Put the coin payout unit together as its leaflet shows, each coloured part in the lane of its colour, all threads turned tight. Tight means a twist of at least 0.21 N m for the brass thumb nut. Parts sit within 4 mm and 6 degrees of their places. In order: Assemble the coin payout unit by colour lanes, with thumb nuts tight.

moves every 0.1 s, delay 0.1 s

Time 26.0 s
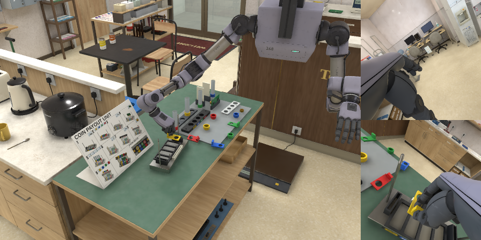C532 R475741614504599512593500463004t515537624i521556626m505556625r488543556l472540551e511672657 L649680511483594471535533588096t515512623i526395624m505394625r484394622l460398603e689696603

R494526512
R499522503500500500500
R500515500
hold
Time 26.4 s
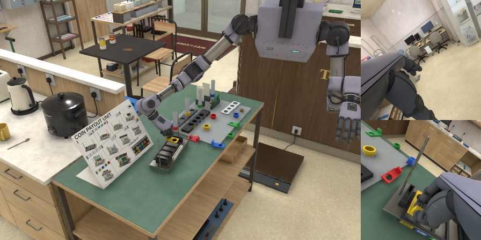C532 R472750619505599512592500462004t515537624i521556626m505556625r488543556l472540551e511671653 L649680511484594471534533588096t515512623i526395624m505394625r484394622l460398603e688696603

R500502499
hold
hold
R500500500
hold
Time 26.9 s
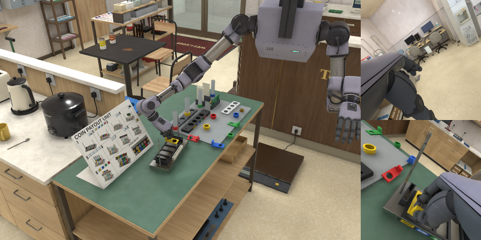C532 R472751619504599512592501462004t515537624i521556626m505556625r488543556l472540551e511671651 L649680511483594471534533588096t515512623i526395624m505394625r484394622l460398603e688696603

R501500500
R501500500
hold
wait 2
R499502500
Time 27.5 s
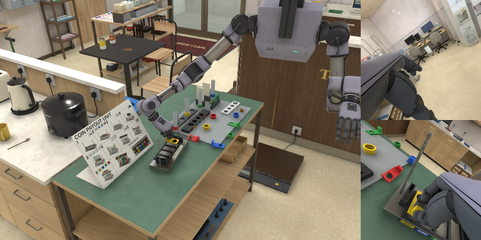C532 R473751619504599512592501462004t515537624i521556626m505556625r488543556l472540551e511671652 L649680511484594471534533588096t515512623i526395624m505394625r484394622l460398603e688696603

R499504500
R499505499
R500505499501499500500
R500504499
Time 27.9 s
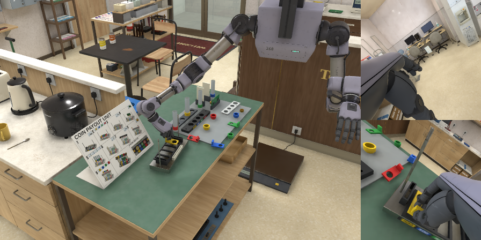C532 R472753619504599512592501462004t515537624i521556626m505556625r488543556l472540551e511671649 L649680511484594471534533588096t515512623i526395624m505394625r484394622l460398603e688696603

R500503499
R499503500
R500503500
R501502498
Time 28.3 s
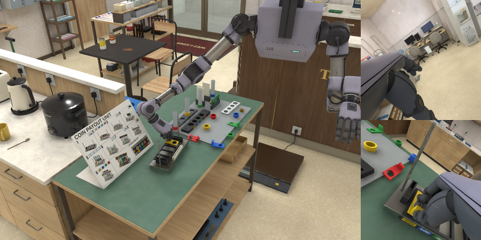C532 R472754619504599513593501463004t515537624i521556626m505556625r488543556l472540551e511670645 L649680511484594471534533588096t515512623i526395624m505394625r484394622l460398603e688696603

R501501497
R501501497
R500502499
R500503501498500500500
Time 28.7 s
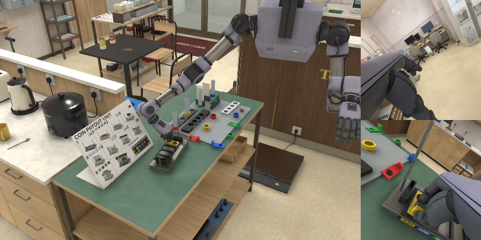C532 R472755618504599513593501463004t515537624i521556626m505556625r488543556l472540551e511669644 L649680511483594471534533588096t515512623i526395624m505394625r484394622l460398603e688696603

R500503501497500500500
R500502502496500500500
R499502502496500500500
R499502502496500500500
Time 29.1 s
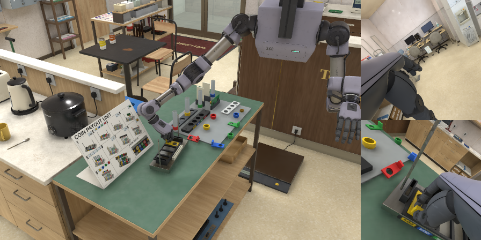C532 R473756618504599510593500463004t515537624i521556626m505556625r488543556l472540551e511669645 L649680511483594471534533588096t515512623i526395624m505394625r484394622l460398603e688696603

R499502501496500499500
R500502502496500499500
R500501501496500500500
R500502502496500500500
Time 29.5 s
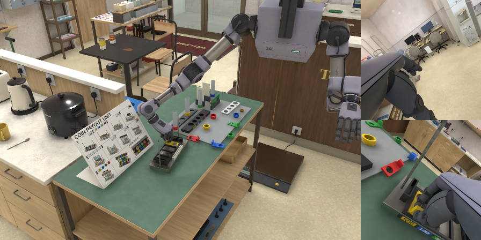C532 R472757618505600503593496463004t515537624i521556626m505556625r488543556l472540551e510669645 L649680511483594471534534588096t515512623i526395624m505394625r484394622l460398603e688696603

R500502502497500500500
R499501500498500500500
R500502501
hold
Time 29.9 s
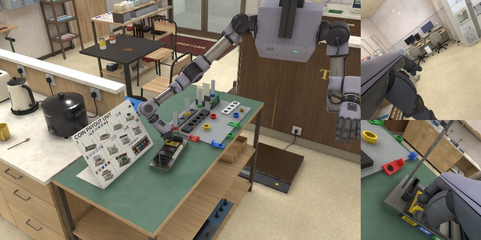C532 R472757619505600500593495463004t515537624i521556626m505556625r488543556l472540551e510669647 L649680511484594471534533588096t515512623i526395624m505394625r484394622l460398603e688696603

hold
R500500500
hold
hold
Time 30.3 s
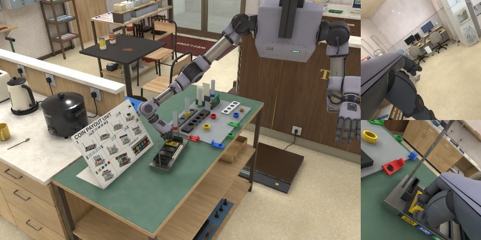C532 R472757619505600500593495463004t515537624i521556626m505556625r488543556l472540551e510669647 L649680511484594471534533588096t515512623i526395624m505394625r484394622l460398603e688696603

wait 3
Rt501517494i499488495m500493497
Rt500503499i500498499m500499499
Rt500499500i500501500m500501500
hold
Rt500499500i500501500
Rm500501500
Rt500496500i500504500m500504500
Rt500492499i501508499m500508499r500498504l500499503
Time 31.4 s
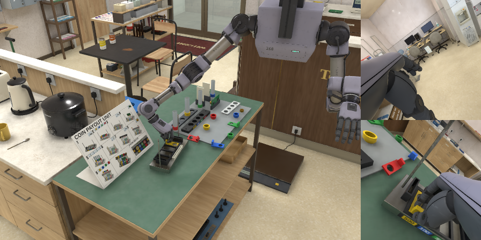C532 R472757619505600500593495463009t515535624i521558626m505558625r488543556l472540551e510669647 L649680511484594471534533588096t515512623i526395624m505394625r484394622l460398603e688696603

Rt500493500m500507500r500497506l501498505
Rt500497500m500504500r500498508l501498506
Ri500501500l500499505
Rr500500504
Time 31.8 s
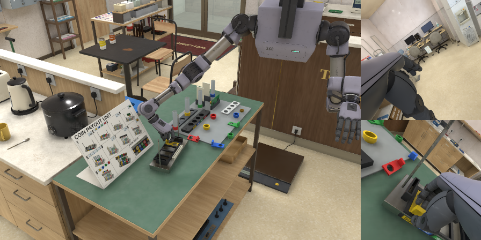C532 R472757619505600500593495463024t515527624i522566625m505566625r489540562l473538556e510669647 L649680511484594471534533588096t515512623i526395624m505394625r484394622l460398603e688696603

Rl500500502
hold
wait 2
R500495500
R499484500
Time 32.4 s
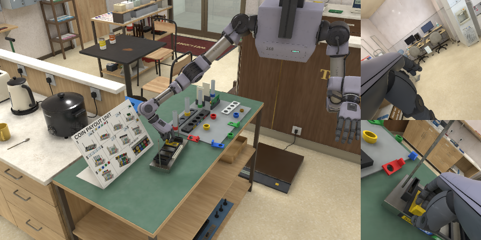C532 R472757619505600500593495463023t515528624i522566625m505566625r489540566l473538559e510669647 L649680511484594471534533588096t515512623i526395624m505394625r484394622l460398603e688696603

R502473500
R509465497
R520463492499498501500
R532468487499497501500
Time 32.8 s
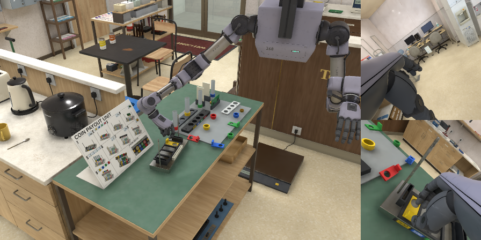C532 R473748618504600500593496463023t515528624i522566625m505566625r489540566l473538559e510671662 L649680511483594471535533588096t515512623i526395624m505394625r484394622l460398603e689696603

R538476485500497501500
R535482485500498501500
R527486488
R514493494499499500500
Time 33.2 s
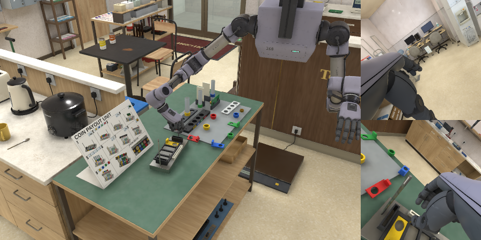C532 R487737613501600500594499467023t515528624i522566625m505566625r489540566l473538559e512670677 L649680511483594471535533588096t515512623i526395624m505394625r484394622l460398603e689696603

R505498498
hold
hold
hold
hold
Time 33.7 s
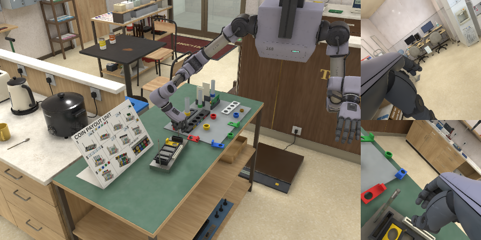C532 R491735611501600500595499468023t515528624i522566625m505566625r489540566l473538559e512670679 L649680511484594471534533588096t515512623i526395624m505394625r484394622l460398603e688696603

B497504500
B489514500
B479526499
B470536499
B464544498
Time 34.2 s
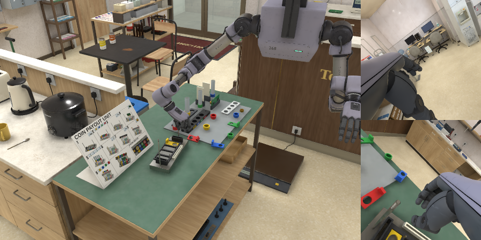C532 R496735612501600499595499468023t515528624i522566625m505566625r489540566l473538559e518670680 L655680513483594471535533588096t515512623i526395624m505394625r484394622l460398603e694696605

B462547499
B464546499
B468541499
B474532499
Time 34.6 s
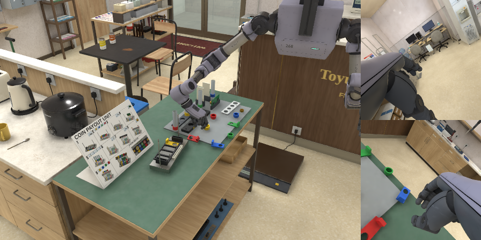C532 R520735620501600500595499468023t515528624i522566625m505566625r489540566l473538559e541670687 L678680519483594471535533588096t515512623i526395624m505394625r484394622l460398603e717696611

B483521499
hold
hold
hold
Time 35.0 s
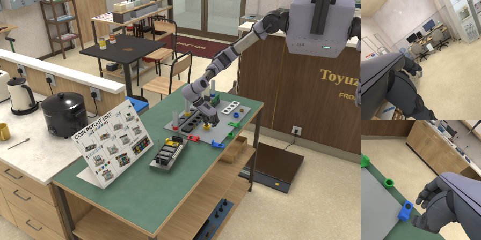C532 R532736624501600500594499467023t515528624i522566625m505566625r489540566l473538559e554670691 L690680523483594471535533587096t515512623i526395624m505394625r484394622l460398603e730696614

hold
hold
hold
R501501499
